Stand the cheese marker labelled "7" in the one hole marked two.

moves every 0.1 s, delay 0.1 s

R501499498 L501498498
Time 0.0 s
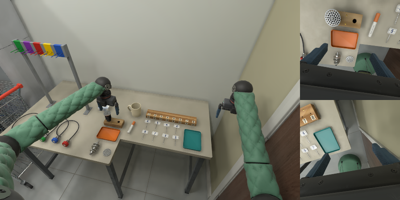C541 R611671403500600500595500469110e602661285 L431682427500600500595500469110e358631323

L506499498
L516501498
R500498499 L528504498
L539507498499500501497
L547509497497500501500
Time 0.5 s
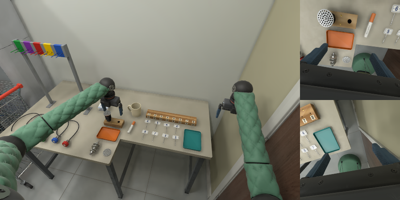C541 R612671403500600500595500469110e602661285 L439684427500600500595500469110e362633325

L551510496496500501488
L552511496495499502500
L552512495493499503487
L552512494492499503500
L551513495491499503486
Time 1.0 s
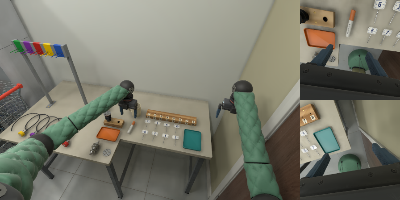C541 R611671403500600500595500469110e601661284 L467691426496599488595500470085e386643335

L552515494489499503500e559506526
L551517494488499504490e555495531
L550519494487499504500e554487534
L547522494486499504500e556485533
L543526494486499504500e561489526
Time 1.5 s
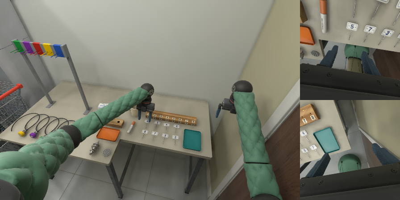C541 R611671403500600500595500469110e601661284 L492701423490594466596500472061e411641349

L540532494487499504500e567495518
L530534495490499503500
L520533496494500502500
L510527498
L504520497500500500500
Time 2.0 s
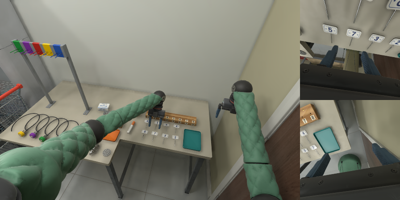C541 R610671402500600500595500469110e600661284 L505717422486586452596500473061e431641353

L500512498
L500505499
hold
L501498499
hold
hold
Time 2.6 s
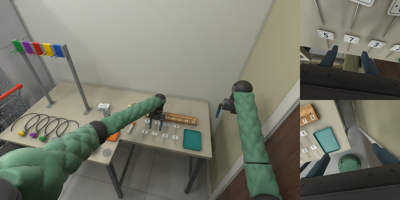C541 R610671403500600500595500469110e601661284 L506722422486587452596500473061e435642353

L500498498
L500497497
L500496497
hold
hold
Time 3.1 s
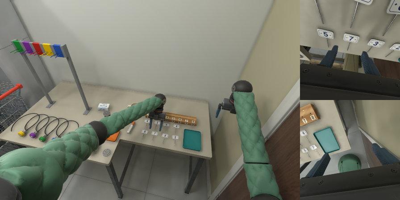C541 R610671403500600500595500469110e601661284 L506721422486587452596500473061e434642352

hold
L499504497500500500495
L498511495
L498516494
L499516496
L500514498
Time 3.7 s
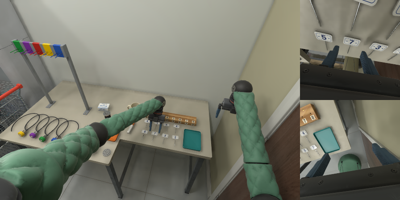C541 R610671403500600500595500469110e601661284 L505727420486586452596500473056e436644351

L500512499
L500507499
L499504499
L500501499
hold
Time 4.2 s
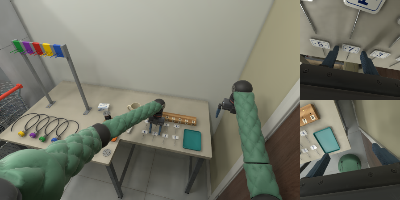C541 R610671403500600500595500469110e601661284 L505732420486586452596500473056e438644351

hold
L500498499500499500460
L500499498500499500460
L500499498500500500460
L500498498500500500460
L500498499500500500490
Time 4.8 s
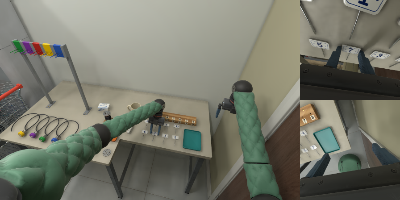C541 R610671403500600500595500469110e601661284 L505732420487586452596500474044e438644351

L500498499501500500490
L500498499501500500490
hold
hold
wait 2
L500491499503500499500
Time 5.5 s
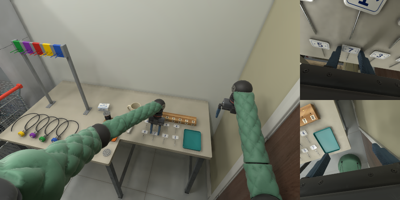C541 R610671403500600500595500469110e601661284 L505732420487587452596500473044e438645351

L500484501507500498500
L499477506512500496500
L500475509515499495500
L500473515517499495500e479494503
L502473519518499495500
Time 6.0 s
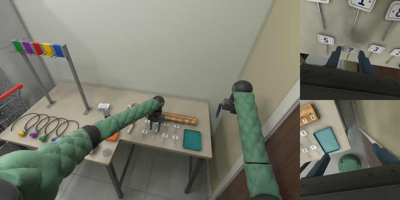C541 R610671403500600500595500469110e601661284 L505723424492595469597500474045e427645349

L502475524519499494500
L503477526520499494500
L502479526519499495500
L503480527519500495500
L502482528520500495500
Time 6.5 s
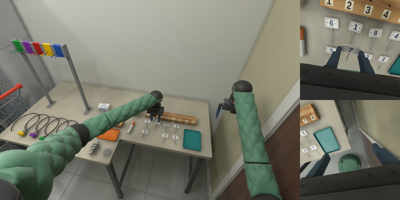C541 R610671403500600500595500469110e601661284 L506712437501600502597500475044e415642349

L502483528520499494500
L502485527520499494500
L502487526520499495500
L502489524521499495500
L503491523521499495500e499503496
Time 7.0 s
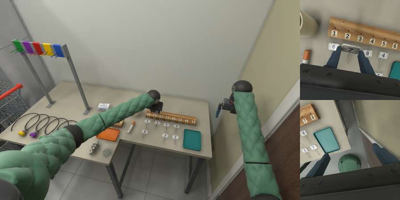C541 R611671403500600500595500469110e601661284 L507704453510592539597500477044e408643346

L502494521520500495500
L502495519520500495500
L500497516521499495500
L500499513521499495500
L500501509520499495500
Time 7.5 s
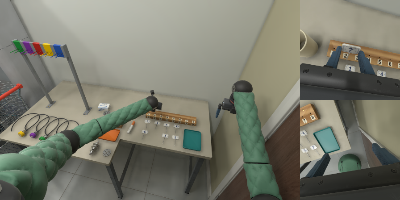C541 R611671403500600500595500469110e601661284 L508703462516574566597500477044e405646342

L500503505519499495500
L500504502517499496500
L500505499514500497500
L500505500508500498500e512510493
L500507501504499499500e513505500
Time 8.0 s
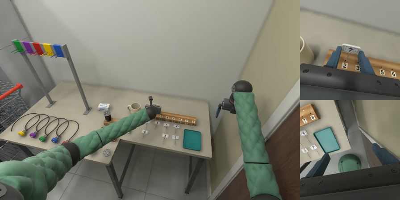C541 R611671403500600500595500469110e601661284 L507705465520552583597499478044e406655333

L501504502
hold
hold
hold
L500498498
L500500498
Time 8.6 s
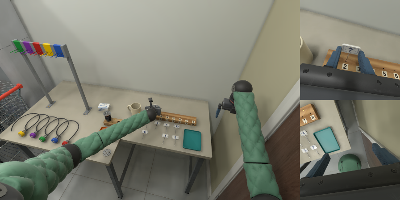C541 R611671403500600500595500469110e601661285 L507707466519550585598499479044e407656332

L501502499
L501503499
L501503499
L500504499
L500504499
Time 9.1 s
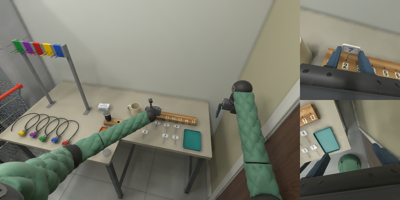C541 R611671403500600500595500469110e601661285 L508709466519550584598499479044e408657331

L500504499
L500503498
L500503498
L500504499
L501505499
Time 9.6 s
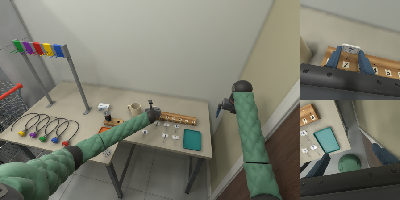C541 R611671403500600500595500469110e601661285 L507712466519550585598499479044e409658331

L501505499
L501504498
L500503498
hold
hold
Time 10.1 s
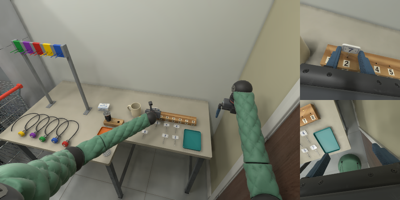C541 R611671403500600500595500469110e601661285 L507715466519550585598499479044e410659330

hold
L501499499500500500514
hold
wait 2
L500496496500500500505
L499493492
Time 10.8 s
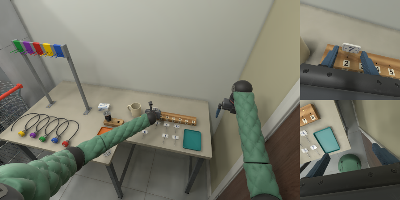C541 R611671403500600500595500469110e601661285 L507716466519550584598499479063e410659330

L497488486500500500508
L496483481
L495477477501500500509e484496497
L495472476e482495498
L495470476500500501505
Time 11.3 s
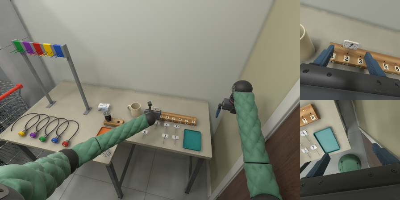C541 R611671403500600500595500469110e601661284 L506709459519550585598499479080e403659327

L496471480
L497474485500500500503
L498480488
L499487492
hold
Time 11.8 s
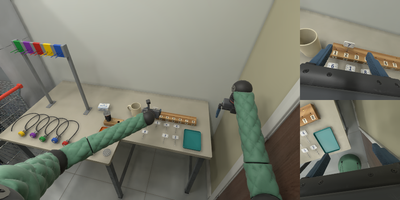C541 R611671403500600500595500469110e601661285 L504697450519550584598499479088e394657325

hold
hold
hold
hold
hold
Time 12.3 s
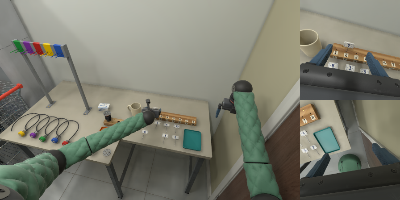C541 R611671403500600500595500469110e601661285 L504695449519550584598499479088e394657324

hold
hold
hold
hold
hold
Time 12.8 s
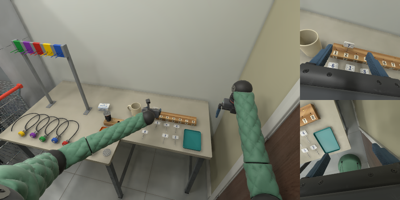C541 R611671403500600500595500469110e601661285 L504695449519550584598499479088e394657324

done
